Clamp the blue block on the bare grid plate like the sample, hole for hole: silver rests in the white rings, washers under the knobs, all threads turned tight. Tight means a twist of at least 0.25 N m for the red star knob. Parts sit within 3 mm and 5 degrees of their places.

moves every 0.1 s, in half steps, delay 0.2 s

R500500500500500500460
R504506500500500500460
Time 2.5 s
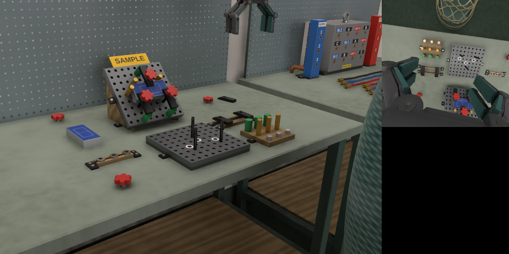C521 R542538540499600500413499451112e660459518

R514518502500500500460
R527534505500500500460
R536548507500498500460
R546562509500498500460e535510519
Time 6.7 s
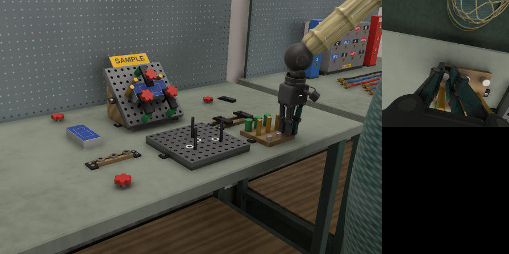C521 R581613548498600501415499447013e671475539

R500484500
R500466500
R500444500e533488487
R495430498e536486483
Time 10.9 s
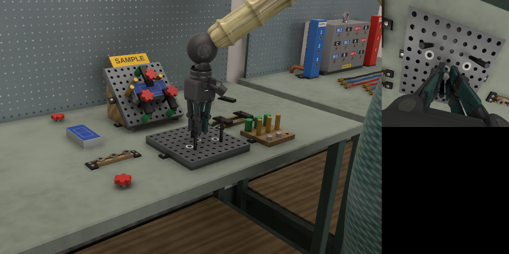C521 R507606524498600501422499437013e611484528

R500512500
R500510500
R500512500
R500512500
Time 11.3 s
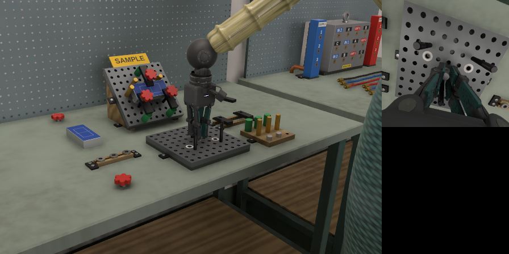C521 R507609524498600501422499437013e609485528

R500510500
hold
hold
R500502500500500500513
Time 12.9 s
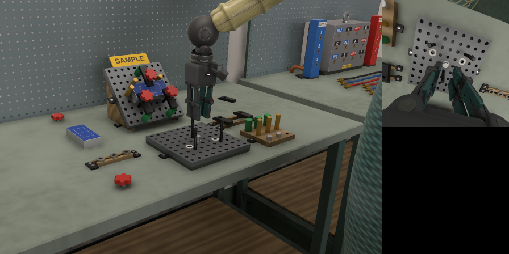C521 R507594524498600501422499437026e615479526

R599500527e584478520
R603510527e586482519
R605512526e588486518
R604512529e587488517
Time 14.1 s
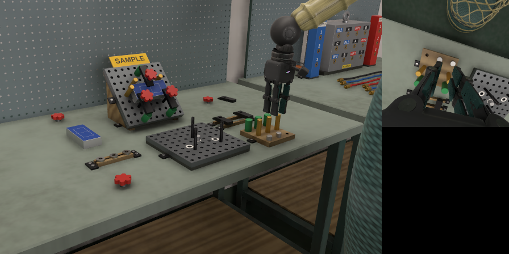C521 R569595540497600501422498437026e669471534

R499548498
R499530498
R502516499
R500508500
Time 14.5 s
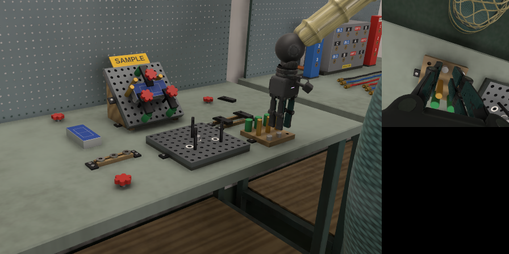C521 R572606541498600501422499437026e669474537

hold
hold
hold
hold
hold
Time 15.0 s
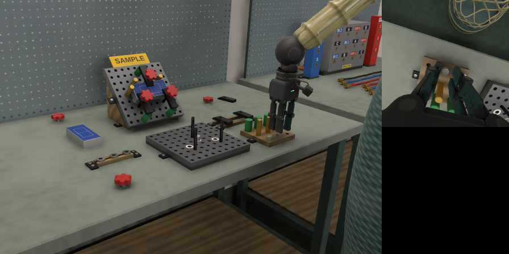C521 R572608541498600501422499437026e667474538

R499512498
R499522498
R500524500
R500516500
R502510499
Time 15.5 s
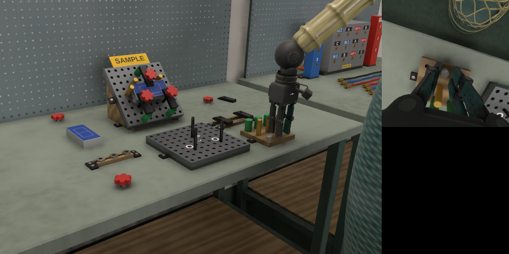C521 R572610541498600501422499437026e665475538

R500506500
R500504500
hold
hold
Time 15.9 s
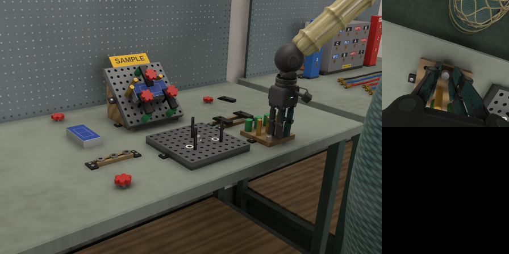C521 R572613541498600501422499437026e663475539

R499500498500500500474
hold
hold
hold
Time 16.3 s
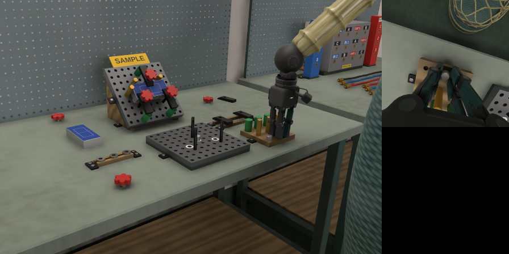C521 R572613541498600501422499437020e663475539

hold
hold
R500484500
R500466500e522494494
R500444500e535490490
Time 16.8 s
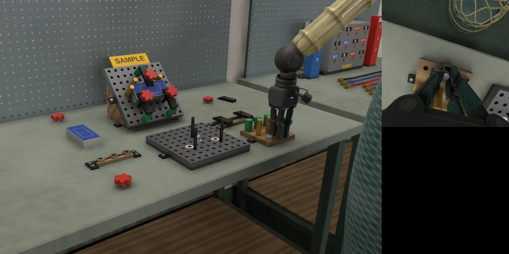C521 R572613541498600501422499437013e663475539

R496428500e538484482
R477422493e517482479
R451426485e489484481
R426446479e453488484
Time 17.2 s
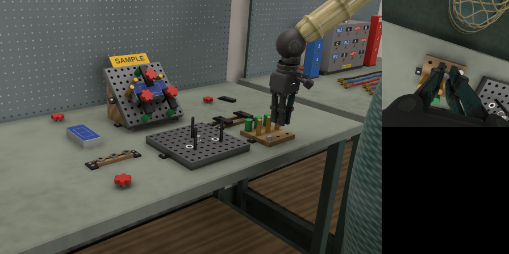C521 R572602541498600501422499437013e670473536

R411466475e430494487
R403478472500500500500e418498490
R403482472e416502491
R403484472e417506488
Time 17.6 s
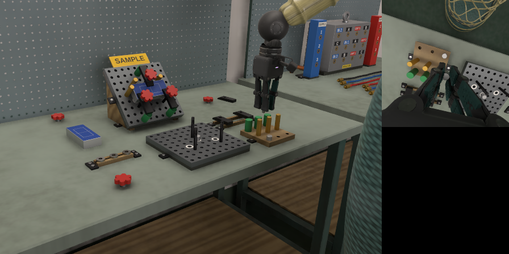C521 R558590537499600501422499437013e661470532

R403490472e417510488
R404494474e416512486
R411500475e423514487
R434514482e438516491
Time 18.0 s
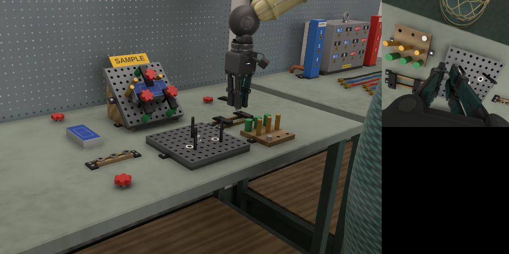C521 R534586530499600501422500437013e643471530

R463526491e459514497
R485528496e478512504
R497522499e491508504
R502514499e496504502
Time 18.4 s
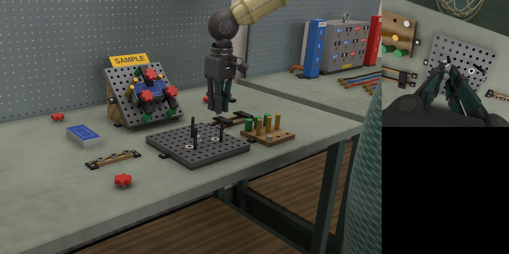C521 R521590527499600501422499437013e628474528

R502508499e498502501
Re498500501
hold
hold
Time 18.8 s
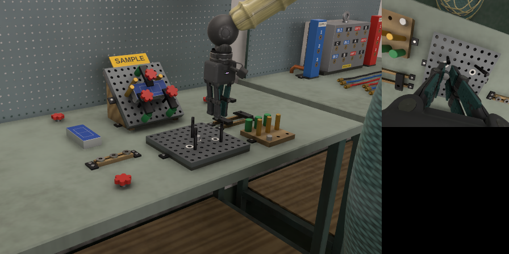C521 R521593526498600501422499437013e627475528

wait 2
R498500501
R498502501
R500506500
R500510500
R500516500
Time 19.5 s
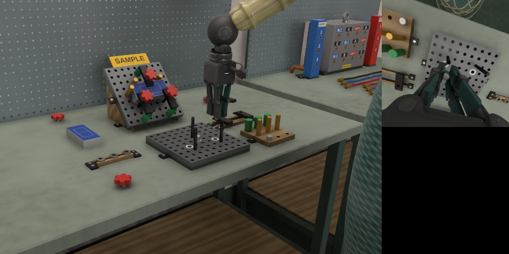C521 R521593527498600501422499437013e627475529

R499520498
R499528498
R500536500e486514509
R500540500e485516509
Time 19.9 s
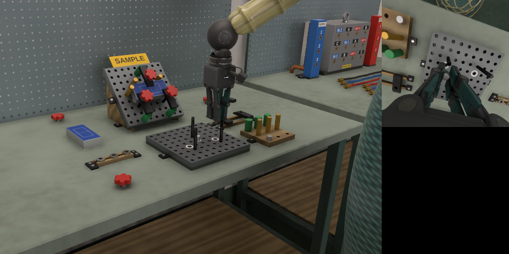C521 R521597527498600501422499437013e625476529

R503540501e484514508
R502532499e486512504
R499522498e490508502
R499514498e494506501
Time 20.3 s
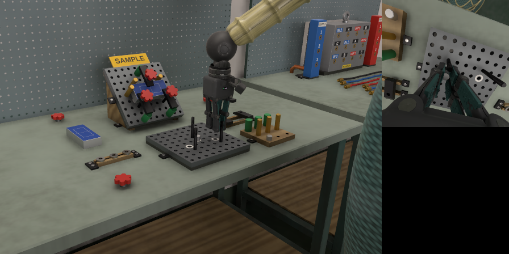C521 R521604527498600501422499437013e622479531

R500510500
R500510500
R500512500
R500512500
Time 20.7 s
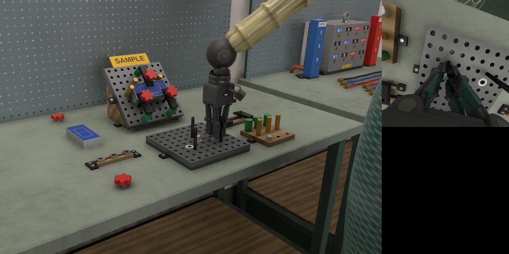C521 R521609527498600501422499437013e620481531

R500510500
R500506500
hold
hold
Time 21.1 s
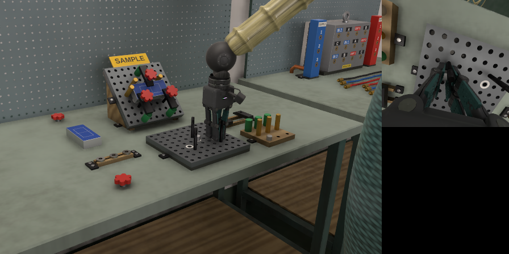C521 R521612527498600501422499437013e619482531

R500502500500500500513
hold
hold
hold
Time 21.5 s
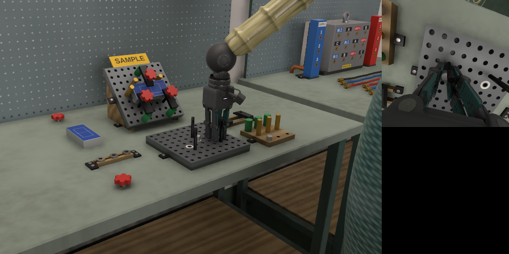C521 R521612527498600501422499437026e619482531

R500490500
R500476500
R500456500
R499436498e528480494
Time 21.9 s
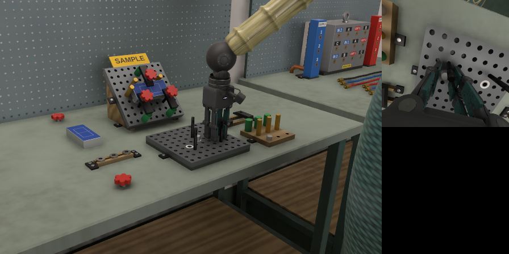C521 R521611527498600501422499437026e619482531

R502418499e537474494
R504408500e541470489
R527426505e551470492
R564466510e570476503
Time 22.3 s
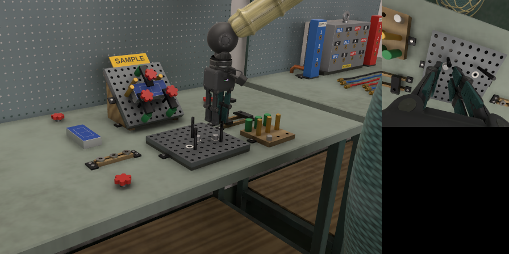C521 R521596527498600501422499437026e625477529

R594500516e580482511
R603518518e582488515
R598522516e578490512
R595526515e574494512
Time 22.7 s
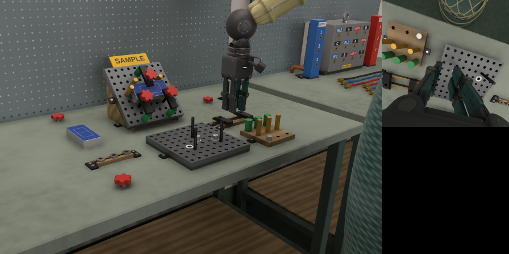C521 R536589529498600501422499437026e639471529

R594530516e567498511
R586538515e558502510
R564546510e534506511
R530550503e499510512
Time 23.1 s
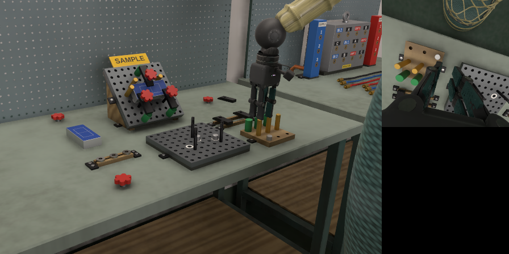C521 R557596533498600501422499437026e656470532

R507544501
R498532501
R499520498
R500510500
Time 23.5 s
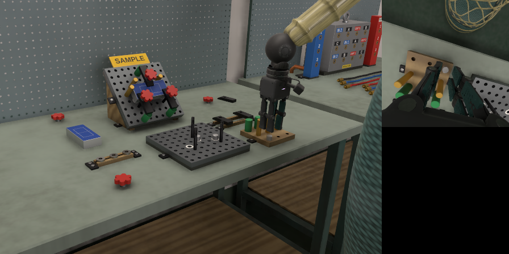C521 R563606534498600501422499437026e659472534

R500504500
hold
hold
hold
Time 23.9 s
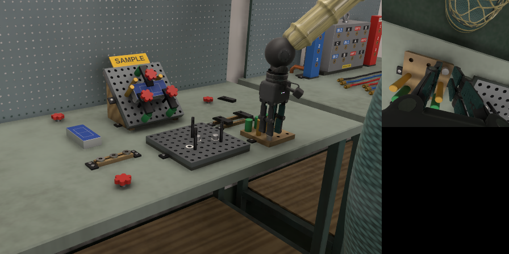C521 R564608534498600501422499437026e657472535

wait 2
R500512500
R500522500
R497524499
R497516499
R500510500
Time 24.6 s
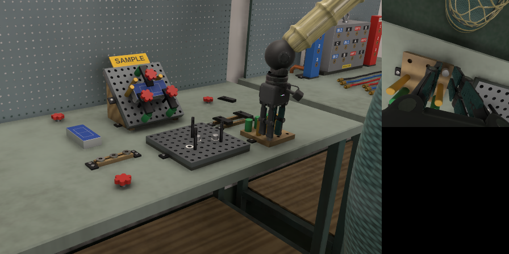C521 R564610534498600501422499437026e655473535

R500508500
hold
hold
R500498500500500500474
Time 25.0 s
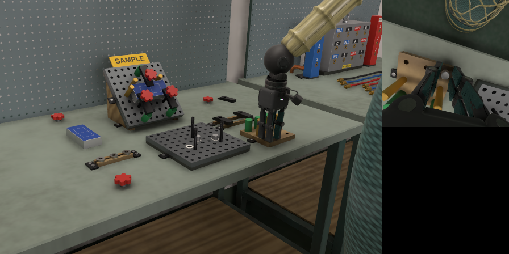C521 R563613534498600501422499437026e653473536

hold
R500500500
hold
hold
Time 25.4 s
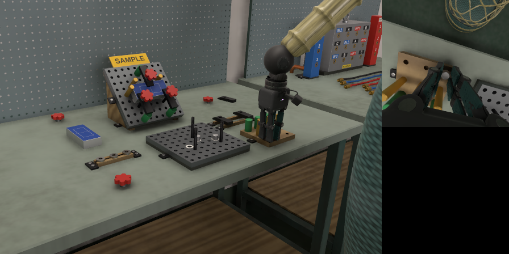C521 R563613534498600501422499437014e653474536

hold
R500486500e512500501
R500468500e523494498
R499444498e535486490
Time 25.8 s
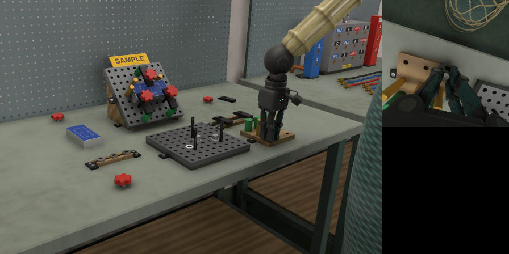C521 R563613534498600501422499437013e653473536

R496428495e538480482
R475424490e518482481
R449432482e487486482
R426452473e452490483
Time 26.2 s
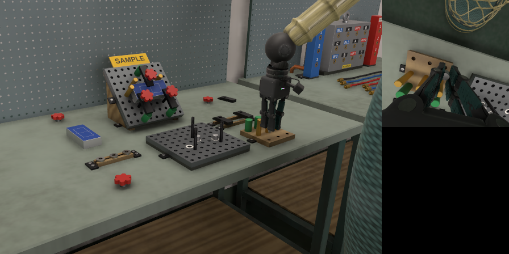C521 R563602534498600501422499437013e660471533

R411472466e429498485
R406486464e417504483
R404490465e415508483
R402492464e415510483
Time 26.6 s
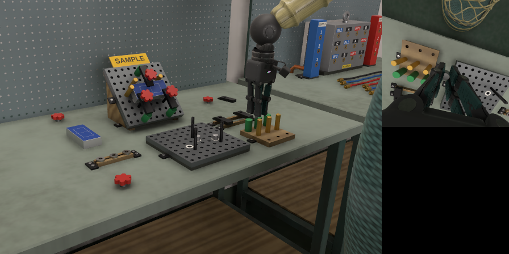C521 R548591528499600501422500437013e651468530

R403494463e416514482
R403494463e417516479
R403494463e419518478
R406494464e421520477
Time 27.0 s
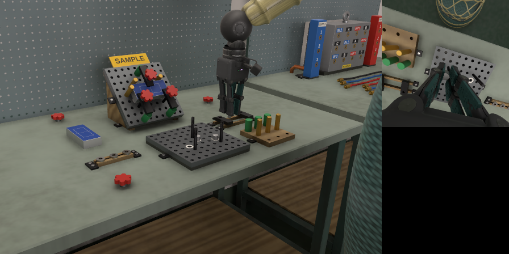C521 R527589520499600501422500437013e632471526

R414498467e428522478
R436506477501500502500e446520483
R463518486e463516491
R486522493e479512499
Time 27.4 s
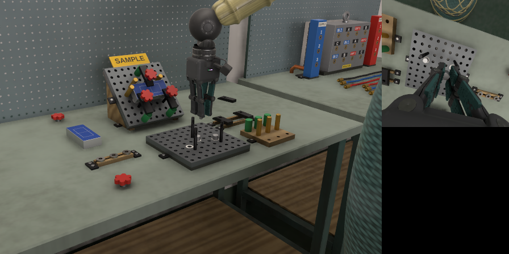C521 R509588513499600501422500437013e614475521

R497518499
R501512502
R500508500
hold
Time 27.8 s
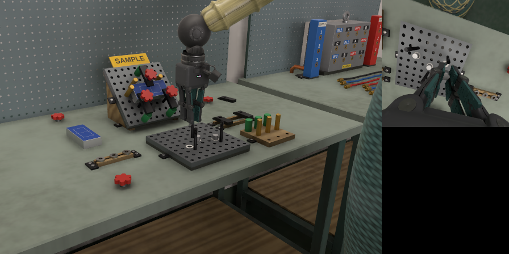C521 R502592511499600501422499437013e609478520

hold
hold
hold
hold
R500502500
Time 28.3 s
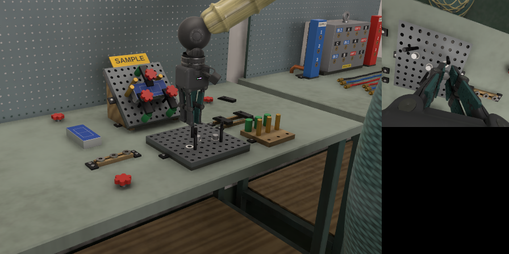C521 R501594511498600501422499437013e608478520

hold
R500506500
R500510500
R500516500
R500520500
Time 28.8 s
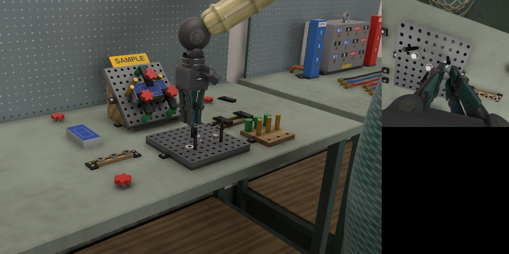C521 R501594511498600501422499437013e608478520

R500528500
R499534498
R501538497e486516507
R502536499
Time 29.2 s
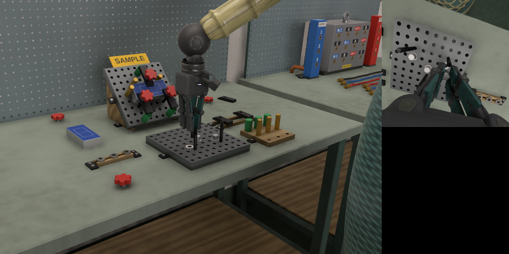C521 R502599511498600501422499437013e606480520

R501528502
R500522500
R500516500
R500512500
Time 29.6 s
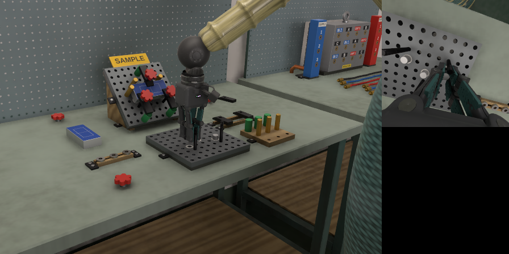C521 R502607511498600501422499437013e603483521

R500510500
R499510498
R500510500
R500510500
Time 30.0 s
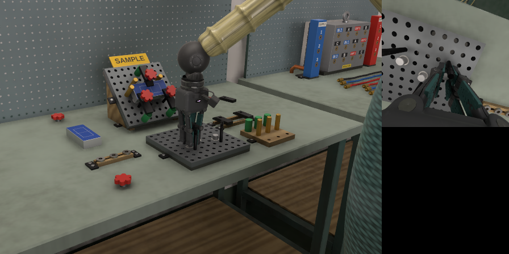C521 R502609511498600501422499437013e602484521

hold
hold
R500502500500500500513
hold
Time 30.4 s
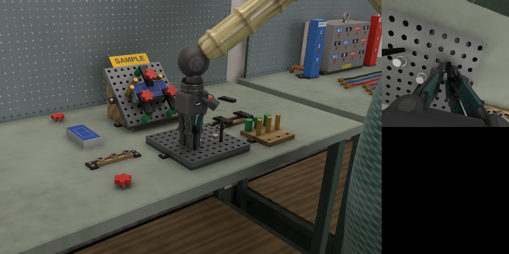C521 R502612511498600501422499437013e601485521

hold
hold
R500496500
R500482500
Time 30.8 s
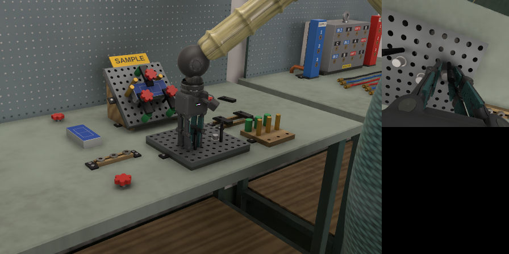C521 R502612511498600501422499437026e601485521

R500464500e516488501
R500440500e524480500
R500420500e533472496
R502404499e536468492
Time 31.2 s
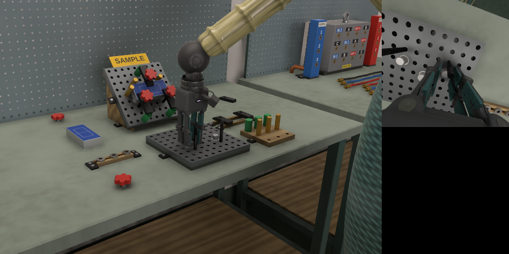C521 R502608511498600501422499437026e603483521

R507402501e540466492
R536436521e554472506
R568476541e570478522
R588500552e577484532
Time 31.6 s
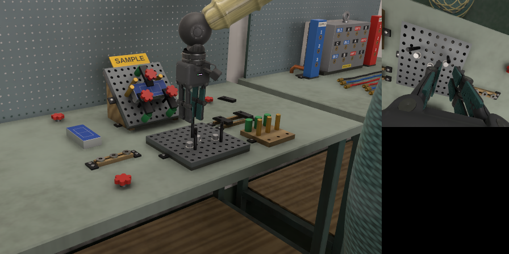C521 R502588511498600501422499437026e611476519

R593506553e581488533
R593510553e581492533
R593512553499500498497e581494531
R593510553e581494526
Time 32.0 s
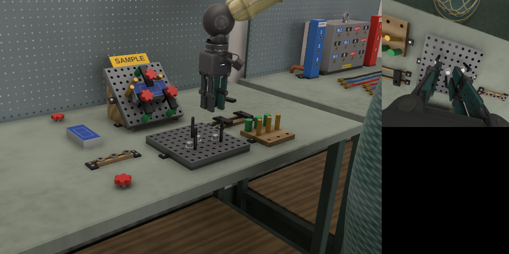C521 R520586521498600501422499437026e628472525

R593512553e583498525
R591514553e582502524
R587518550e575506523
R570526540e555508518
